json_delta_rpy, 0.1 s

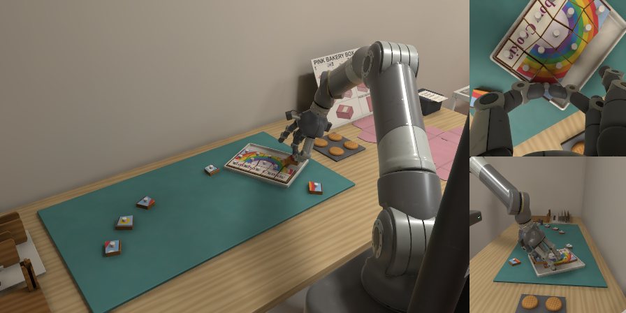R 681 -320 70, 24 26 -94, 86 -51 8, 5, tips 0 -17 158, 30 95 177, 0 11 160, -30 97 176. Base. Camera -216 596 806, 70 -51 -51, -59 -81 0

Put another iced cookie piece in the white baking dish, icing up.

{"arm": {"position": {"x": 0.3, "y": -0.3, "z": -4.3}, "rotation": {"roll": -1.3, "pitch": -1.6, "yaw": 0.1}, "grip": 0.00}}
